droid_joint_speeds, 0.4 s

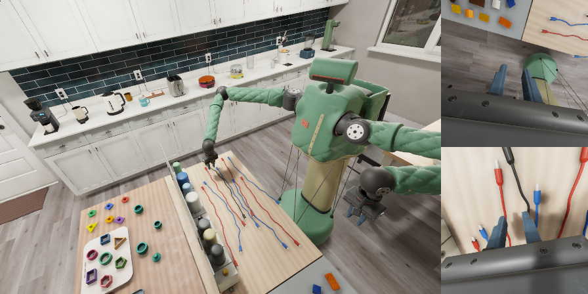R joints 90 59 -110 110 -100 74 -44, 706 -354 75, 0 -7 -100, -99 -12 0, 28. L joints 25 107 -16 130 109 -88 33, 483 519 400, -1 0 -100, 0 -100 0, 28. Torso joints 697. Base. Camera 1054 685 1120, -31 -72 -62, -88 47 -10

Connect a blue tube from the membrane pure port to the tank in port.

[0.05, -0.51, -0.11, -0.32, -0.21, 0.26, 0.12, 0.74, 0.01, 0.01, -0.01, 0.01, 0.00, 0.00, 0.00, 0.75, 0.000, 0.000, 0.000, 0.000]
